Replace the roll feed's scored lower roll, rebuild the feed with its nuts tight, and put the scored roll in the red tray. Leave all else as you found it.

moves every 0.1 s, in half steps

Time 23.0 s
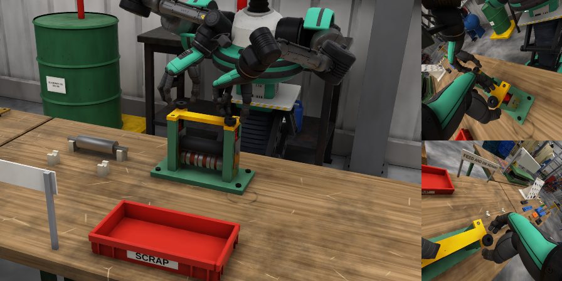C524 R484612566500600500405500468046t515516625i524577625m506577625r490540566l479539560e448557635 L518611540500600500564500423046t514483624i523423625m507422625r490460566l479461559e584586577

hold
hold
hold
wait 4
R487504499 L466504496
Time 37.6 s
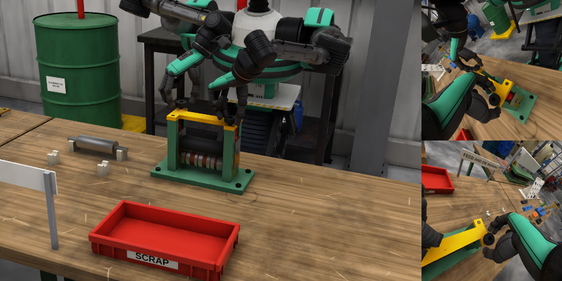C524 R485613566500600499405500468040t515520624i524575625m507575626r490540566l478539559e448558635 L516612539500600500563500423040t515481624i524426625m506426625r490460566l478461560e581581577

hold
Rt500505500i500494500m500494500 Lt500495500i500505500m500505500
Rt500511500i500488500m500488500 Lt500490500i500511500m500511500
Ri500488500m500488500 Lt500489500i500511500m500512500
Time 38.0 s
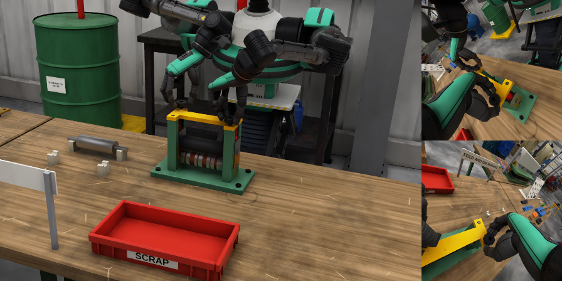C524 R485613566500600500405500468026t515526624i524567626m507567626r490540566l478539559e448558635 L516612539500600500564500423027t515475624i524433625m506433625r490460566l478461560e581581577

Rt500508500i499494499m500494499 Lt500494501i500505500m500505500
Rt501502499i499498499 Lt500501500
Rt501509497i499495498m499495497r500500498l501500498 Lt501493498i499503499m500503498r500500499l500500499
Rt502516495i499491497m499491496r500500497 Lt502486496i499507498m500506497r500500497l501500497
Rt502518495i498490497l501501497 Lt502481494i499509497m500508496
